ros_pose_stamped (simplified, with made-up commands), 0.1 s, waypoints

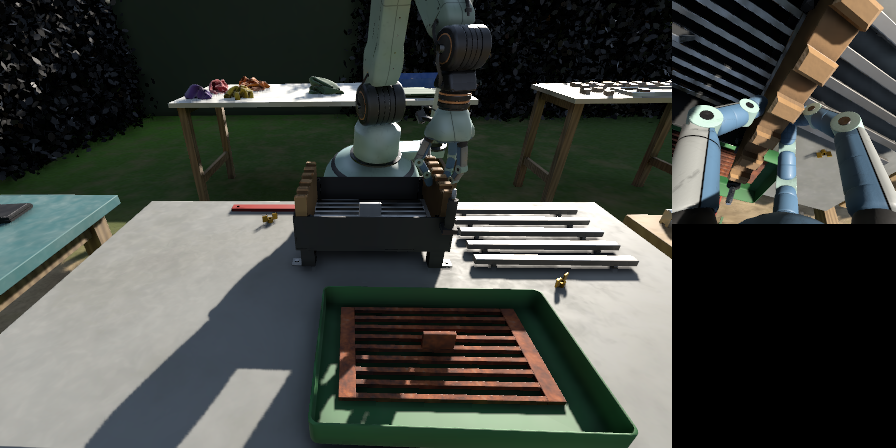R 338 60 160, 0 0 -100, 15 99 0, 15, tips 0 -25 147, 7 8 143, -7 8 143. Base. Camera 996 -228 451, -86 8 -50, 10 99 -2
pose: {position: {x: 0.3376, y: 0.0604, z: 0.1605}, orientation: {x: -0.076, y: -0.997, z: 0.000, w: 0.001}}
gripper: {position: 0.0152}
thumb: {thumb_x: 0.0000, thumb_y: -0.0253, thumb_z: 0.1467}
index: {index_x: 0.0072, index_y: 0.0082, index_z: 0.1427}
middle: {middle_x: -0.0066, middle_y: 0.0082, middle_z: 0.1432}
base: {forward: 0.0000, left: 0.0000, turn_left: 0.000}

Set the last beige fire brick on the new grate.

pose: {position: {x: 0.3366, y: 0.0598, z: 0.1574}, orientation: {x: -0.076, y: -0.997, z: 0.001, w: 0.001}}
gripper: {position: 0.0000}
thumb: {thumb_x: 0.0000, thumb_y: 0.0083, thumb_z: 0.1274}
index: {index_x: 0.0031, index_y: -0.0138, index_z: 0.1335}
middle: {middle_x: -0.0035, middle_y: -0.0148, middle_z: 0.1340}
base: {forward: 0.0003, left: 0.0000, turn_left: 0.000}
